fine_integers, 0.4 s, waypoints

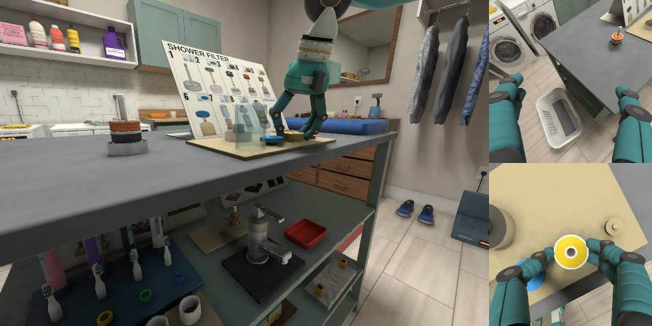R 481 -385 910, 33 -11 -94, -33 -94 0, 43, tips 0 -31 146, 12 29 147, -12 30 147. L 399 287 1136, 72 -33 -61, -55 -81 -21, 126, tips 0 75 145, 12 -74 147, -12 -74 147. Base. Head -33 15. Camera 173 -51 954, 81 -53 -26, -55 -84 0
48070,-38501,91018,29923,-5160,5457,4307,0,-3050,14585,1152,2943,14678,-1151,2990,14689,39912,28673,113569,25885,-9447,13594,12610,0,7515,14544,1152,-7410,14652,-1151,-7410,14652,0,0,0,-5785,2619

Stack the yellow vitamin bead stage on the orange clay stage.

48070,-38508,91285,29922,-5162,5461,2621,0,-1761,14217,1151,2128,14475,-1151,2041,14513,39914,28675,113575,25883,-9446,13599,12610,0,7516,14544,1152,-7410,14652,-1151,-7410,14652,1,-1,0,-5761,2619
